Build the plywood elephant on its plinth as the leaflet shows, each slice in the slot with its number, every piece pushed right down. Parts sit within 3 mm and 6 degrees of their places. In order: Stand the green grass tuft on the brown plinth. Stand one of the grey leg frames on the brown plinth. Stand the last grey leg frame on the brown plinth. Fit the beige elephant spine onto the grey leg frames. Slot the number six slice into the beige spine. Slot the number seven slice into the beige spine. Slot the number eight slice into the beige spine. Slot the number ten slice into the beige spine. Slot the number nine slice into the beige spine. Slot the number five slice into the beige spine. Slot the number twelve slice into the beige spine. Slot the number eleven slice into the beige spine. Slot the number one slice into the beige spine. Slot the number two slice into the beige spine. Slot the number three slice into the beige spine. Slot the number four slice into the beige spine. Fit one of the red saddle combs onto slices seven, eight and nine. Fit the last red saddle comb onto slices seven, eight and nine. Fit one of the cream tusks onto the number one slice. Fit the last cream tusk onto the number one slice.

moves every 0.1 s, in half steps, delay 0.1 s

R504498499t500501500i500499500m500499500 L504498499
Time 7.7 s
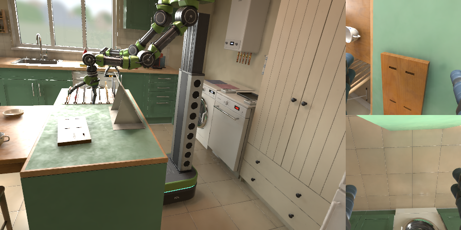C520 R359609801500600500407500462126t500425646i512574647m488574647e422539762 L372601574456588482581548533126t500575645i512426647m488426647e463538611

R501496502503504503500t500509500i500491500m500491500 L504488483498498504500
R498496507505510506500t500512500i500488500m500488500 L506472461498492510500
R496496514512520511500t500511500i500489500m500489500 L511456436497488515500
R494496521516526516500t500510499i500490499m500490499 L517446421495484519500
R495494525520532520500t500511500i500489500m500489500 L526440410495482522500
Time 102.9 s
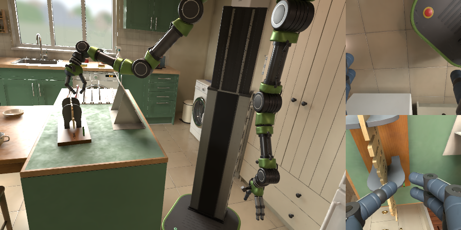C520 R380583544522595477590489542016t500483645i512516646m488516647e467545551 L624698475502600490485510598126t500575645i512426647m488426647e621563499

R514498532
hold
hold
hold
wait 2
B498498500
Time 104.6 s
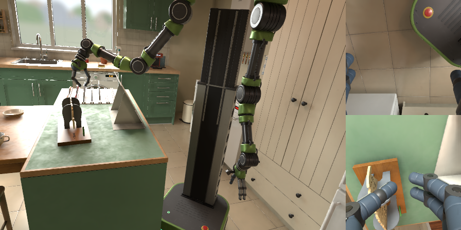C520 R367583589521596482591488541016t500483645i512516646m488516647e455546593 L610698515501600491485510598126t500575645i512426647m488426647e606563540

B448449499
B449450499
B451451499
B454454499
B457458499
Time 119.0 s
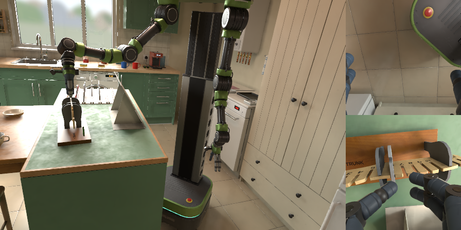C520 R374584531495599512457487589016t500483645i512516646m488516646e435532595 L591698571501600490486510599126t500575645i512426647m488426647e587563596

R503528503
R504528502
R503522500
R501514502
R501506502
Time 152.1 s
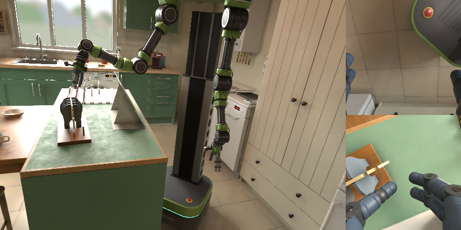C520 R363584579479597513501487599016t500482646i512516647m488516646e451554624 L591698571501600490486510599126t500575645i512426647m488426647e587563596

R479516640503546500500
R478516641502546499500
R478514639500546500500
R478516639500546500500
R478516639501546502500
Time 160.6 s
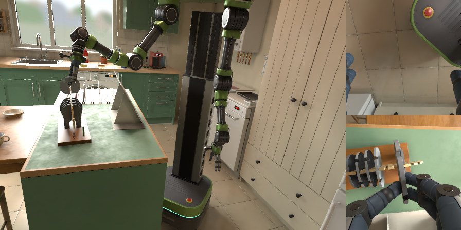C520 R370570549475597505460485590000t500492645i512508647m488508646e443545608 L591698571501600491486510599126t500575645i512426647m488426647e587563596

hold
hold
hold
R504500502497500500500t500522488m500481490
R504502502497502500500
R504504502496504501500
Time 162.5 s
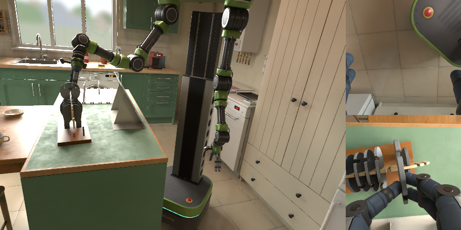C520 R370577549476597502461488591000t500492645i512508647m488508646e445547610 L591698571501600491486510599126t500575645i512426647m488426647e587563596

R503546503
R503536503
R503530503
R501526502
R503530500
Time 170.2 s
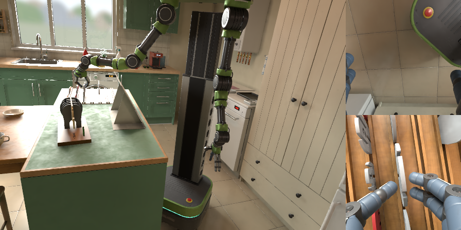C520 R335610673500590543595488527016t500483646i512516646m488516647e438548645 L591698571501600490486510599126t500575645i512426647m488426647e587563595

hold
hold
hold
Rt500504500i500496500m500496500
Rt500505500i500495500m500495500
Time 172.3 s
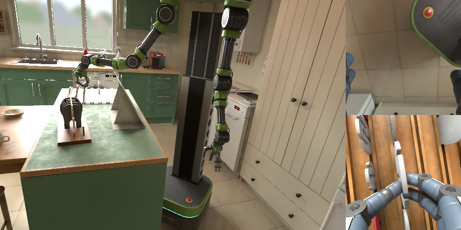C520 R335605673499590543595488527000t500492644i512509646m488509646e439548645 L591698571501600490486510599126t500575645i512426647m488426647e587563595

R518400453500482500500
R528408424500472500500
R534424401500464500500
R539448384502458499500
R539460378502454499500
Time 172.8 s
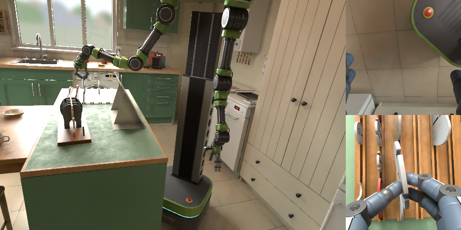C520 R339587660492590542589488543000t500492644i512509646m488509646e445552640 L591698571501600490486510599126t500575645i512426647m488426647e587563595

R541468377500452500500
R541470377499452498500
R542472376499454498500
R542470376499454498500
R542472376500454500500
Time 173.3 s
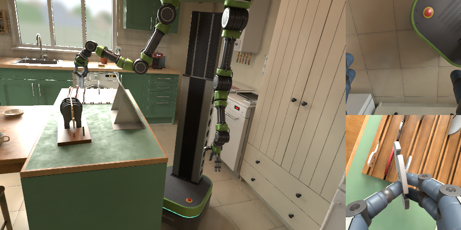C520 R347581634478590537569487571000t500492644i512509646m488509646e453556635 L591698571502600490486510599126t500575645i512426647m488426647e587563595

R541470377500452500500
R541470377500452500500
R541470377499452498500
R541470377499454498500
R541470377499454498500
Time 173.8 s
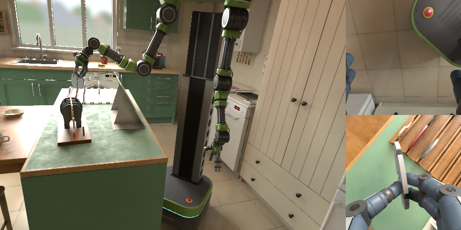C520 R355575607467590528541487590000t500492644i512509646m488509646e456557629 L591698571501600491486510599126t500575645i512426647m488426647e587563595

R539470378500454500500
R540470380500454500500
R540470380500452500500
R540470380499452498500
R539470378499452498500
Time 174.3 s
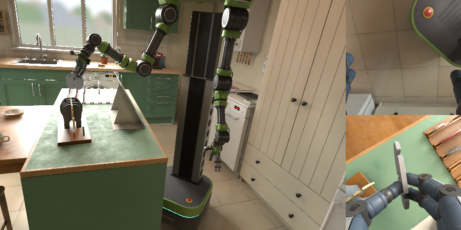C520 R362569580459590516508486599000t500492644i512509646m488509646e455555622 L591698571501600491486510599126t500575645i512426647m488426647e587563596

R539470378499454498500
R539470378498454501500
R539474384498456501500
R534490398498460501500
R527510417499468498500
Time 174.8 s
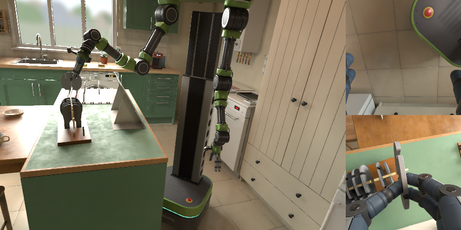C520 R370563554456590501475486596000t500492644i512509646m488509646e452552613 L591698571501600491486510599126t500575645i512426647m488426647e587563596

R519530445499478498500t500520489i500481491m500480490
R513538468499486498500
R507530486
hold
hold
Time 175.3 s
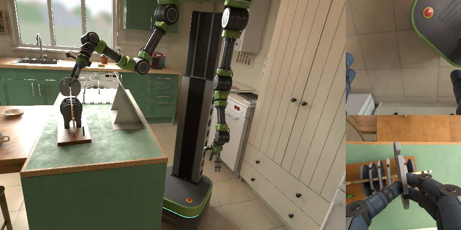C520 R373569544457590495462487592000t500492644i512509646m488508646e453551611 L591698571501600491486510599126t500575645i512426647m488426647e587563596

hold
R503498503
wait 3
R501498504
hold
hold
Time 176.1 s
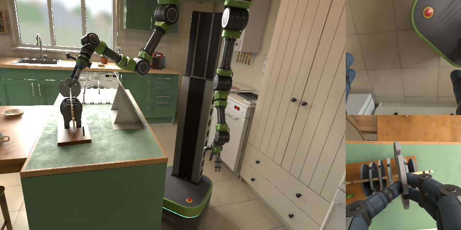C520 R373569544457590495462487592000t500492644i512509646m488508646e453551612 L591698571501600491486510599126t500575645i512426647m488426647e587563596

hold
R503500500501502502500
R503504497503504500500
R503512497
R502516499503502500500
R503514500
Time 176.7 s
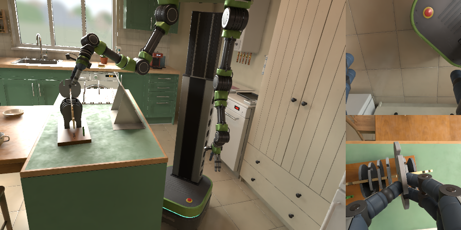C520 R373571544457590497464486592000t500492644i512509646m488508646e453551611 L591698571501600491486510599126t500575645i512426647m488426647e587563596

hold
hold
hold
R501510502t500520490i500481490m500479489
R501526502
R501544502
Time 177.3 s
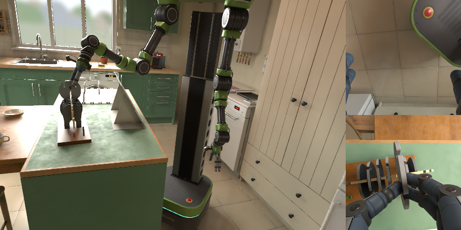C520 R373574544457590498464485592000t500492645i512509646m488508646e454552612 L591698571501600491486510599126t500575645i512426647m488426647e587563596

R503552503
R503548500
R504540502499500498500
R503530500
R501526502
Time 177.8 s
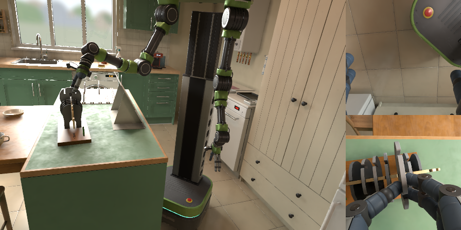C520 R373584544457590497464486592000t500492645i512509646m488508646e456553613 L591698571501600491486510599126t500575645i512426647m488426647e587563596

R501528502
R501530502
R501522502
hold
hold
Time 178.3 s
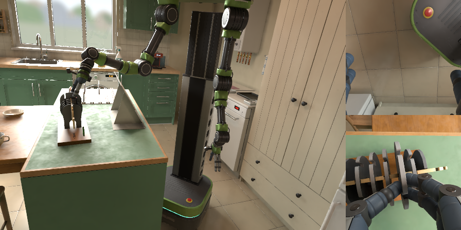C520 R373589544458591497464486592000t500492645i512509646m488508646e457554614 L591698571501600491486510599126t500575645i512426647m488426647e587563596

R504498502
hold
hold
R501498502t500511495i500490496m500489495
R501500502t500501500i500499500m500499500
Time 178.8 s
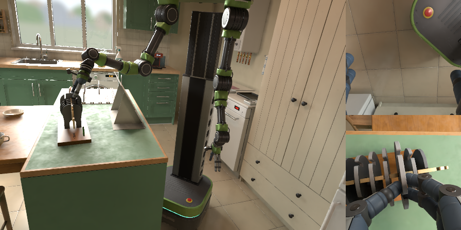C520 R373589544458591497464486592000t500492645i512509646m488508646e457554614 L591698571501600491486510599126t500575645i512426647m488426647e587563596

Rt500499500i500501500m500501500
Rt500498500i500503500m500503500
R501496502t500497499i500504499m500504499
R501492502t500494500i500505500m500505500
R501488502m500505500
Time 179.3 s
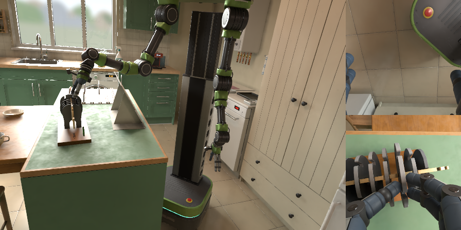C520 R373589544458591497464486592008t500487645i512513646m488513646e457554614 L591698571501600491486510599126t500575645i512426647m488426647e587563596

R503484503
R504482502
R501478502t500499500
R498474501
R493468504
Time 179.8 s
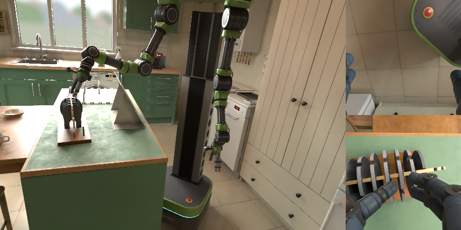C520 R373586544458591497464486592015t500483645i512515646m488516646e456553614 L591698571501600491486510599126t500575645i512426647m488426647e587563596

R485468507
R481470511
R479484512
R479496512
R485514507
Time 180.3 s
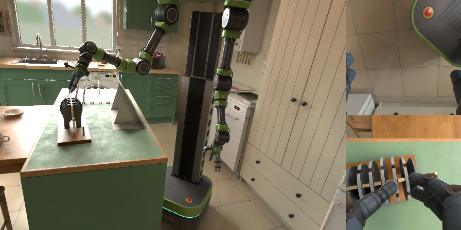C520 R369581546458591497464486592016t500483645i512515646m488516646e453552613 L591698571501600491486510599126t500575645i512426647m488426647e587563596

R493526504
R500534503
R501532502
R503526503
R501516502
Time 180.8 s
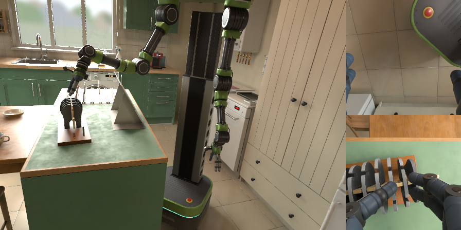C520 R368587546458591497464486592016t500483645i512515646m488516646e453552614 L591698571501600491486510599126t500575645i512426647m488426647e587563596

hold
hold
hold
R501478504500502500500
R501456510500504500500
R495444528502512499500
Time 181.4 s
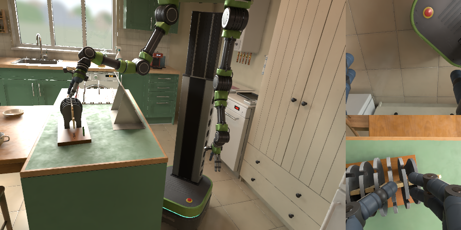C520 R367587546458591497464486592015t500483645i512515646m488516646e453552614 L591698571501600491486510599126t500575645i512426647m488426647e587563596

R491452549502522496500
R484476571502532493500
R481498586502538490500
R478514595502542490500
R477520600501544489500
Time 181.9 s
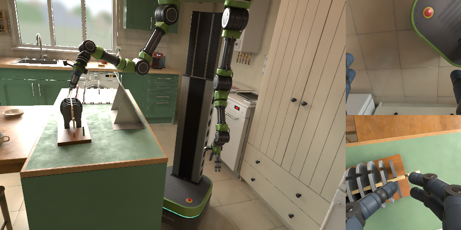C520 R365581559462592506482486597015t500483645i512515646m488516646e452553617 L591698571501600491486510599126t500575645i512426647m488426647e587563596

R477520600501544489500
R476520601501544489500
R476520601499544490500
R476520601499546490500
R477520603498546488500
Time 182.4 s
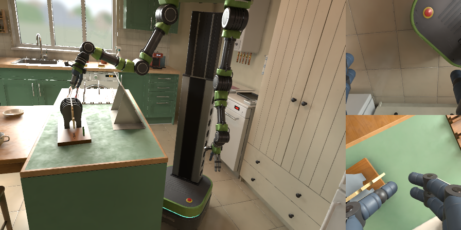C520 R359586580474595517513486598015t500483645i512515646m488516646e452554623 L591698571501600491486510599126t500575645i512426647m488426647e587563596

R477520603498546488500
R477520603497544490500
R476520601498544491500
R476520601495544491500
R476518601495544491500
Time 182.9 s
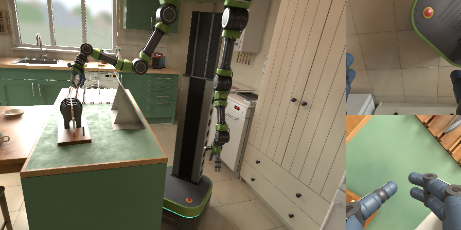C520 R354591602488597521543486589015t500483645i512515646m488516646e449554629 L591698571501600490486510599126t500575645i512426647m488426647e587563596

R477520603494544492500
R477518603494546492500
R477520603494546492500
R477518603494546492500
R478520602494544492500
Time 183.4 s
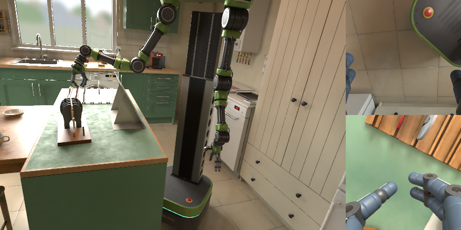C520 R349595623501598518569486571015t500483645i512515646m488516646e445552636 L591698571501600490486510599126t500575645i512426647m488426647e587563596

R478520602492544494500
R477520603491544495500
R478522602491544495500
R479524596492540496500
R484530584493536498500
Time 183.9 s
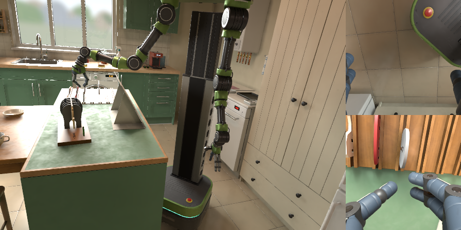C520 R344600644511599509588486546015t500483645i512515646m488516646e439549643 L591698571501600490486510599126t500575645i512426647m488426647e587563595

R489534561496526498500
R495538538497516500500
R499526517
R501514507
hold
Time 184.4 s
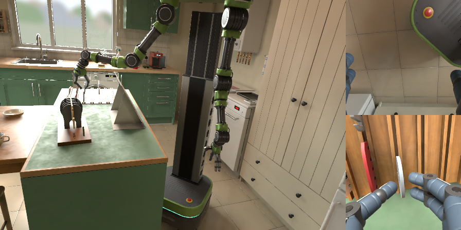C520 R342608655513599504593486533015t500483645i512515646m488516646e437547647 L591698571501600490486510599126t500575645i512426647m488426647e587563595

hold
hold
R504498502500502500500
hold
R504500499
R505502496
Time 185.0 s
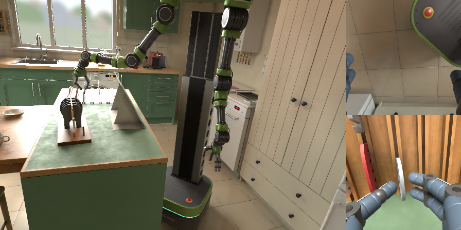C520 R342608655513599504594486532015t500483645i512515646m488516646e437547647 L591698571501600490486510599126t500575645i512426647m488426647e587563595

R505512496
R504524499
R503536500
R501538502
R503530500
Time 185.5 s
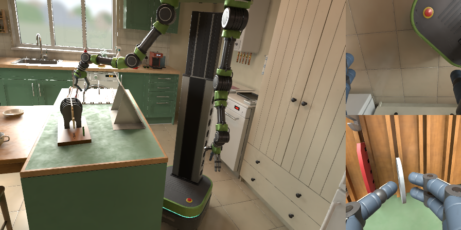C520 R342613654513599504594486532015t500483645i512515646m488516646e436547646 L591698571501600490486510599126t500575645i512426647m488426647e587563595

R503516500
hold
hold
hold
hold
hold
